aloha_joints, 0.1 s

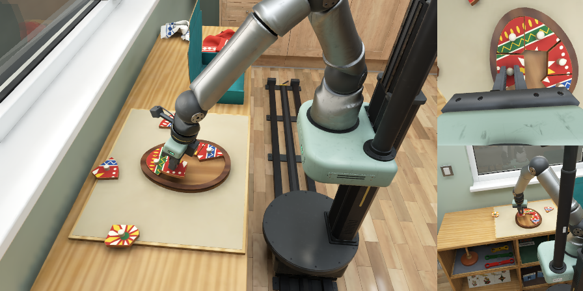R joints -53 35 -25 109 1 28 51, 513 243 71, 28 -10 -95, -32 -95 1, 15. Torso joints 452. Base. Camera 334 895 739, 6 -74 -67, -100 -9 0
[-0.923, 0.607, -0.442, 1.908, 0.011, 0.486, 0.887, 0.13, 0.452, 0.000, 0.000, 0.000]

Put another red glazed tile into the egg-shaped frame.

[-0.914, 0.619, -0.433, 1.908, 0.021, 0.472, 0.889, 0.00, 0.452, 0.000, 0.000, 0.000]
